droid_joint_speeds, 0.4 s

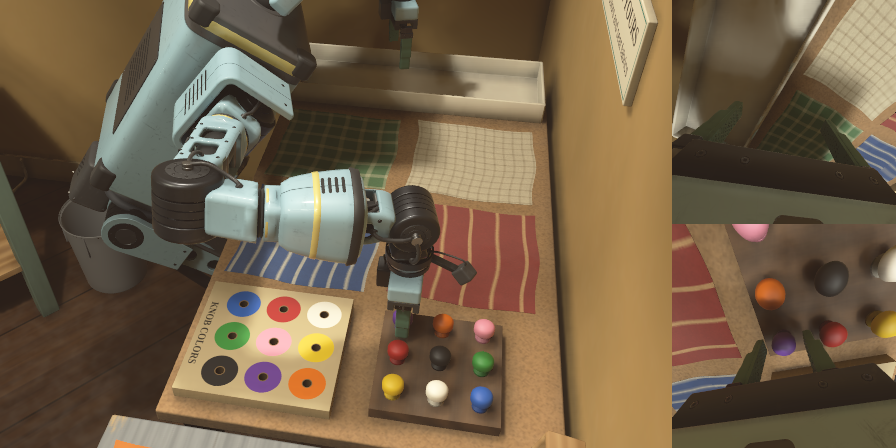R joints 83 114 -53 106 105 -83 14, 321 -610 852, 1 1 -100, -30 -95 -1, 51. L joints 148 19 -85 104 113 -97 87, 431 29 961, 0 0 -100, 0 -100 0, 110. Torso joints 263. Base. Camera 127 -1336 1730, 9 73 -67, 99 -13 -1

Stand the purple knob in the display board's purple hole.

[0.00, 0.00, -0.06, 0.02, -0.02, 0.08, 0.00, 0.56, 0.00, 0.00, 0.00, 0.00, 0.00, 0.00, 0.00, 0.00, 0.000, 0.000, 0.000, 0.000]
